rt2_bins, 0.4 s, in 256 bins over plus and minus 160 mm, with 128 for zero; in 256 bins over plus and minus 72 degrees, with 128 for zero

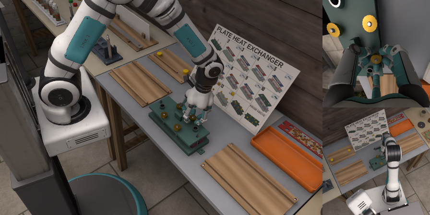R 494 -86 83, -13 5 -99, 63 -77 -12, 34, tips 0 -25 146, 23 -7 146, 15 19 146, -14 21 147, -24 -9 147. Base. Camera 50 -701 886, 31 63 -71, 90 -43 2

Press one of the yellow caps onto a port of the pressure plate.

0 134 162 156 128 127 127 196 128 127 128 130 127 128 129 129 128 127 129 128 127 128 128 128 128 128
